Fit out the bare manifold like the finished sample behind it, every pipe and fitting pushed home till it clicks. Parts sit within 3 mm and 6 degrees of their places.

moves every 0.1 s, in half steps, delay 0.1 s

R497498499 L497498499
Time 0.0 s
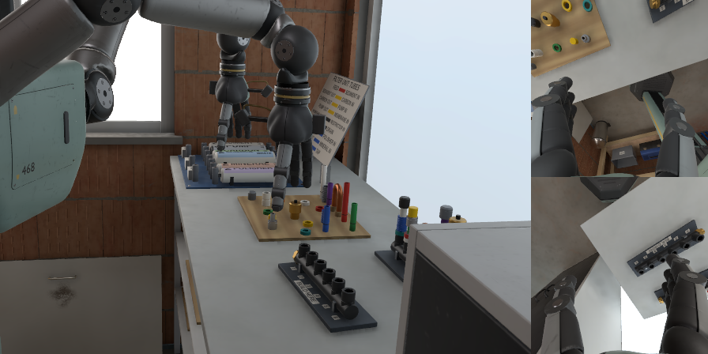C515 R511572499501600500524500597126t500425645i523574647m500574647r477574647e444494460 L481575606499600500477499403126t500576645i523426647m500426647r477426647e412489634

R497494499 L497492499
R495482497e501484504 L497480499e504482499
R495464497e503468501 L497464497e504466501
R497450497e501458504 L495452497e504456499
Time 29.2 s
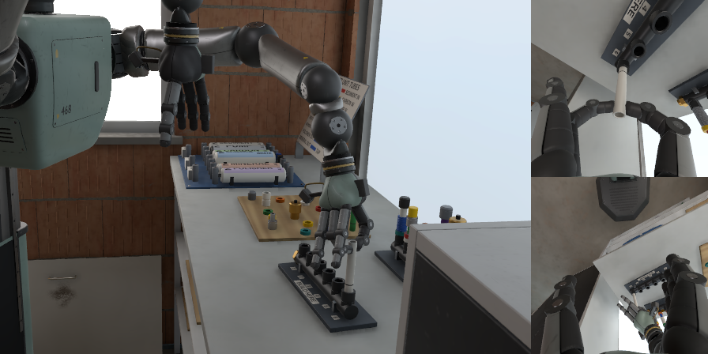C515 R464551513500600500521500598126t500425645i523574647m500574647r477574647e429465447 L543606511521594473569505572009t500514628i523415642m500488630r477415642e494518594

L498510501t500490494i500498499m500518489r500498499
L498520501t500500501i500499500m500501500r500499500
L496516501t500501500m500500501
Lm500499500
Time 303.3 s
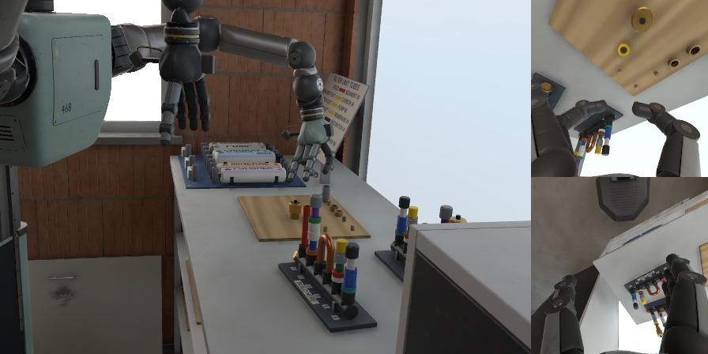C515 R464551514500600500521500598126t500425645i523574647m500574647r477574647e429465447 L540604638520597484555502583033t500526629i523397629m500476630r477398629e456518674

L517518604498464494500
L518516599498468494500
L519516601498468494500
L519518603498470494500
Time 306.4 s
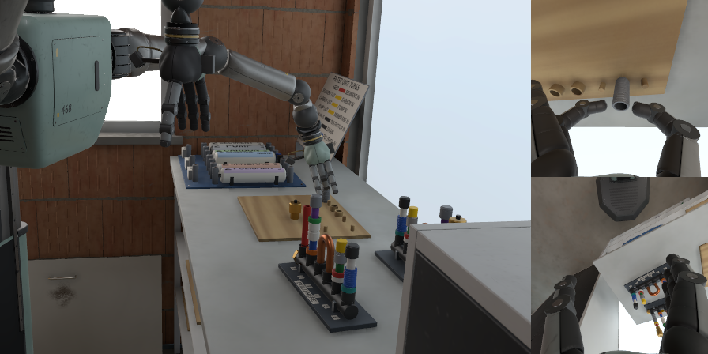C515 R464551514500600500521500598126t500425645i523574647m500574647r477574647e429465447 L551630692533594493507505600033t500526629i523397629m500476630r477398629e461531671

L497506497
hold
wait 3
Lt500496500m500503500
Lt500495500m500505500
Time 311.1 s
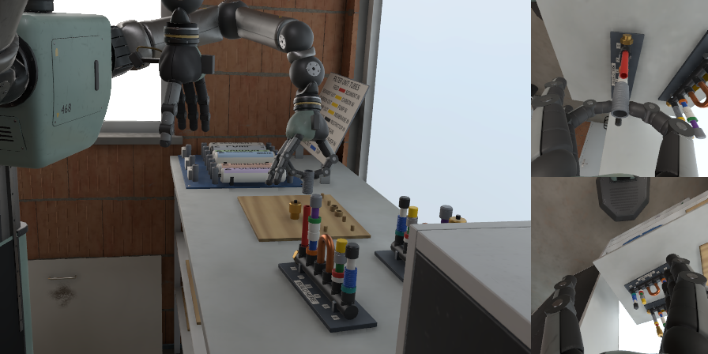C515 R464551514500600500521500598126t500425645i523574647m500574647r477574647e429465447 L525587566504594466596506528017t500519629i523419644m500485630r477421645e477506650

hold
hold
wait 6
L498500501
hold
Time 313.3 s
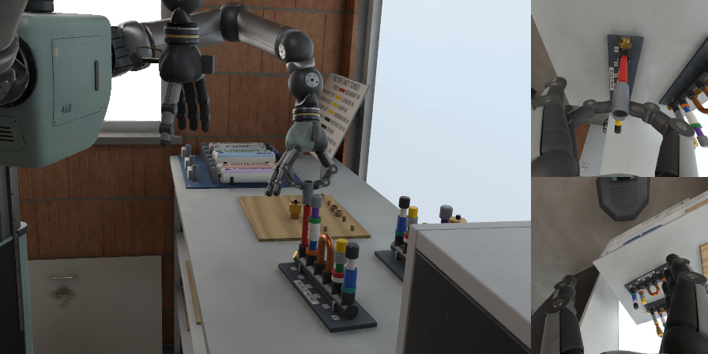C515 R464551514500600500521500598126t500425645i523574647m500574647r477574647e429465447 L525594566505595468596504527017t500519629i523419644m500485630r477421645e479509649

L497510499
L497504499
hold
hold
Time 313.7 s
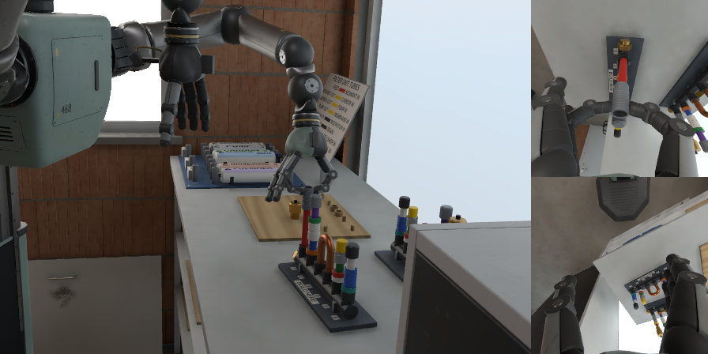C515 R464551514500600500521500598126t500425645i523574647m500574647r477574647e429465447 L525596566505595468596504527017t500519629i523419644m500485630r477421645e479509649

L498514501
L498530501
L498544501
L497554499
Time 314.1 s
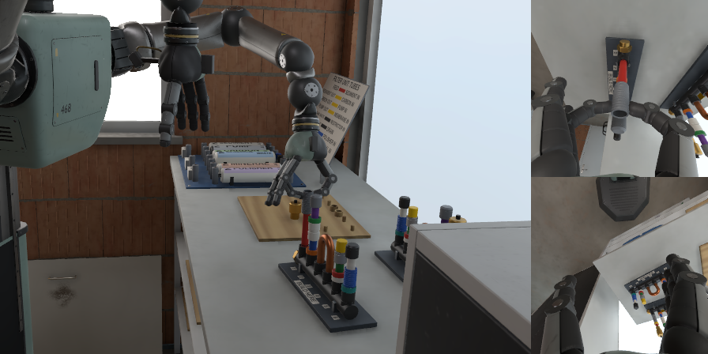C515 R464551514500600500521500598126t500425645i523574647m500574647r477574647e429465447 L525601566505595468596504527017t500519629i523419644m500485630r477421645e480512648

L497556499
L497552499
L497542499e509516489
L496532499
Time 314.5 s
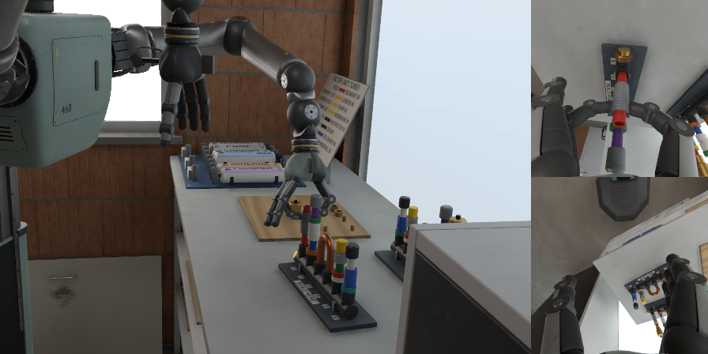C515 R464551514500600500521500598126t500425645i523574647m500574647r477574647e429465447 L525612566505595468596504527017t500519629i523419644m500485630r477421645e481517647

L497520499
L497516499
hold
hold
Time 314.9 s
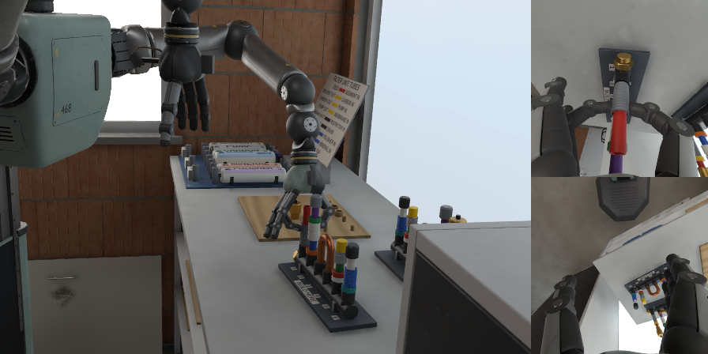C515 R464551514500600500521500598126t500425645i523574647m500574647r477574647e429465447 L525618566505594468596504527017t500519628i523419644m500485630r477421645e482519646

hold
Lt500495497m500509496
L498496501t500498499m500503499
Lt500501500m500500501
Lm500499500
Lt500501500
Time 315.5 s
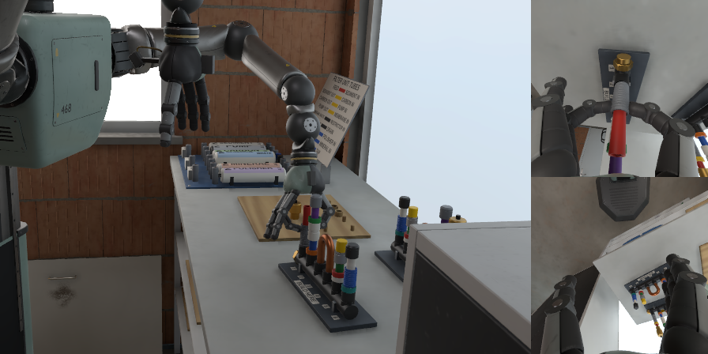C515 R464551514500600500521500598126t500425645i523574647m500574647r477574647e429465447 L525617566505594468596504527019t500520629i523419644m500483631r477421645e482519647

L497496499t500501500m500499499
L497484499t500503500m500497499
L497466499t500508500i500493496m500492499r500492496
L497438503t500509500i500487492m500491500r500486492
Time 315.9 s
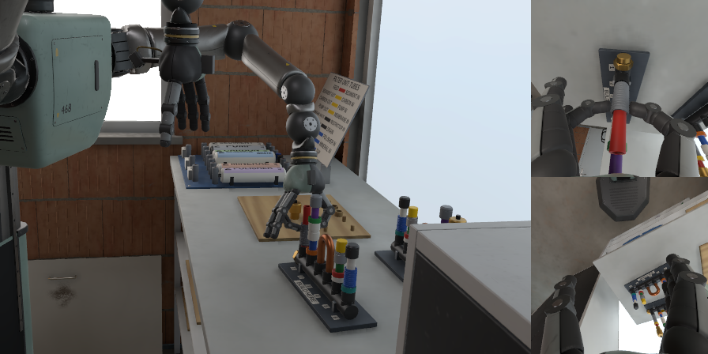C515 R464551514500600500521500598126t500425645i523574647m500574647r477574647e429465447 L525615566505594468596504527023t500522628i523419644m500481630r477421645e482518647

L499414511t500505501i500483489m500494501r500486492
L501410529501496502500r500489492
L504424549503490503500i500491493r500491493e473464528
L506458574505484503500i500495495r500492493e470478535
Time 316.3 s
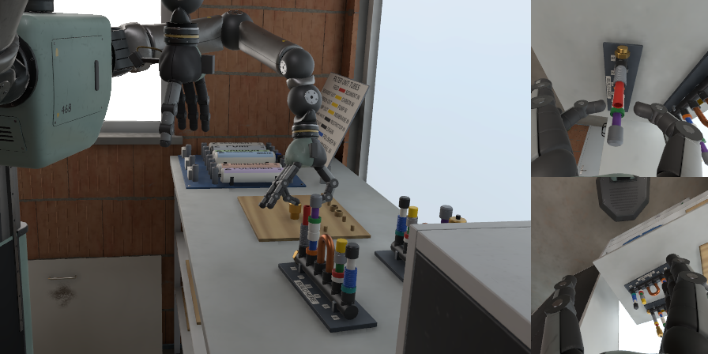C515 R464551514500600500521500598126t500425645i523574647m500574647r477574647e429465447 L526598571506595468595504529037t500528629i523402633m500474631r477405636e476510653

L507494590506478504500r500494495e469500540
L509522596506474504500i500497497r500496497e472514537
L508542594506472504500i500498498
L509548590506470506500
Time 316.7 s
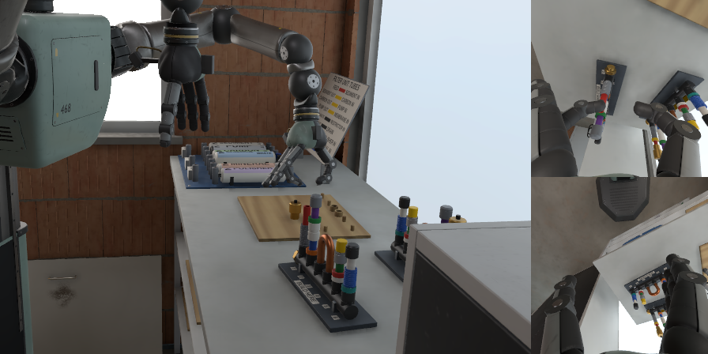C515 R464551514500600500521500598126t500425645i523574647m500574647r477574647e429465447 L528598591508596473589506546037t500528629i523401633m500474631r477397629e469512662

L508550588508468506500
L508550588508468506500
L506550589508470506500i500497498r500499499
L507552590508470504500e489516512
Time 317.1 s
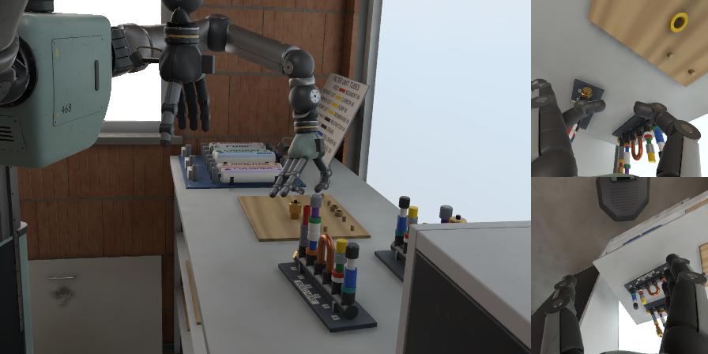C515 R464551514500600500521500598126t500425645i523574647m500574647r477574647e429465447 L530610611509598480575507566037t500528629i523402634m500474631r477398630e465518667

L509554590508470504500i500496496
L508554582508474504500i500497497
L505556572505480503500
L504550556504486501500
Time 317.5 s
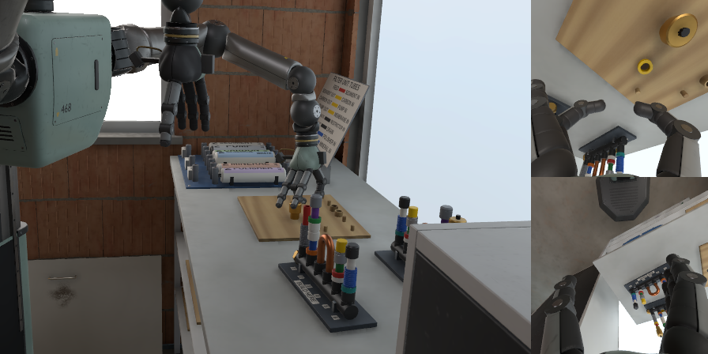C515 R464551514500600500521500598126t500425645i523574647m500574647r477574647e429465447 L532623630508599487560506580037t500528629i523399630m500474631r477399630e464522669

L502542537503492501500i500499499
L500530519502496499500
L498520507
hold
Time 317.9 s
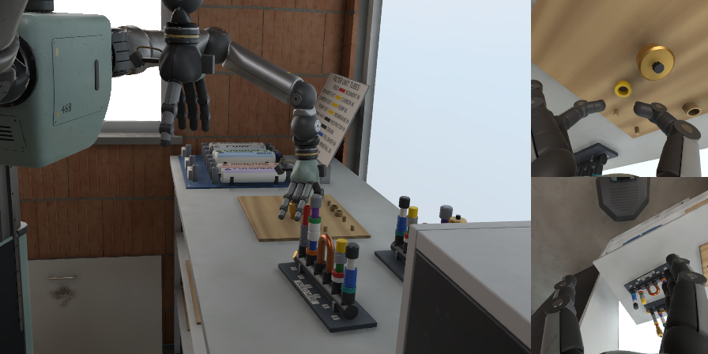C515 R464551514500600500521500598126t500425645i523574647m500574647r477574647e429465447 L533631637509599488555505583037t500528629i523398629m500474631r477399630e464525668

hold
hold
hold
L497498499
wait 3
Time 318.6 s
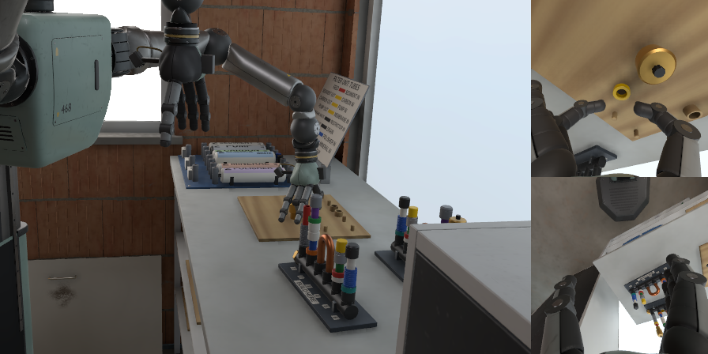C515 R464551514500600500521500598126t500425645i523574647m500574647r477574647e429465447 L533632637509599489555505583037t500528629i523397629m500474631r477399630e464525668

L497508499
L497518499
L497528499500498500500
L497532499
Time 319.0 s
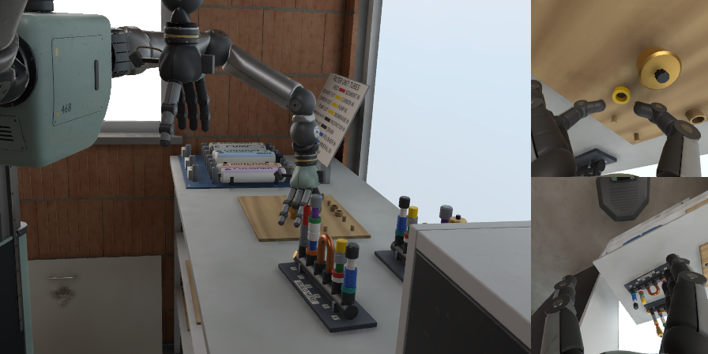C515 R464551514500600500521500598126t500425645i523574647m500574647r477574647e429465447 L533636637509599489555505583037t500528629i523397629m500474631r477399630e465527667

L496526499
L497514499
hold
L495504497
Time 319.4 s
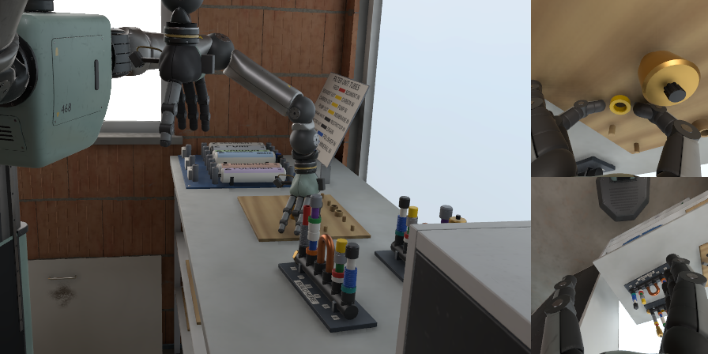C515 R464551514500600500521500598126t500425645i523574647m500574647r477574647e429465447 L533640638509599489555504584036t500527628i523397629m500474631r477399630e466528667

hold
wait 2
Lt500499501m500502500
Lt500496501m500505500
hold
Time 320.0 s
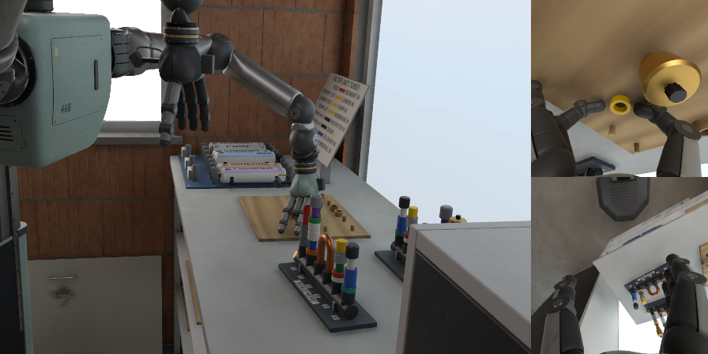C515 R464551514500600500521500598126t500425645i523574647m500574647r477574647e429465447 L533640638509599489555504584035t500527628i523397629m500475631r477399630e466528667

Lm500505500
Lt500497501m500505500
Lm500505500
Lt500497501m500505500
